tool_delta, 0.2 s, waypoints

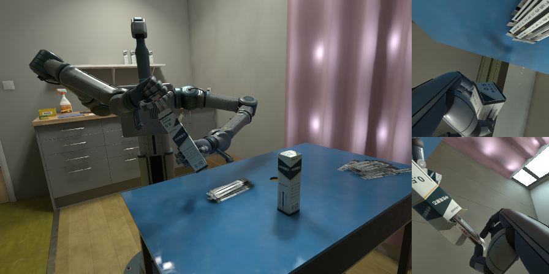R -125 41 599, 27 10 -96, 89 -41 21, 0, tips 17 32 105, 18 61 105, 7 32 73, -8 29 66, -17 31 58. L -53 211 650, -3 -37 -93, 87 -47 16, 38, tips 16 -18 123, 21 -71 123, 4 -70 123, -12 -70 120, -28 -68 108. Camera 357, -1 23 97, 100 6 0

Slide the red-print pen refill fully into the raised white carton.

R547503496t499502498i501495497m500500501r500500499l501500501 L500500500500501500486t500491498i500503499m500502500r500502499l500500500
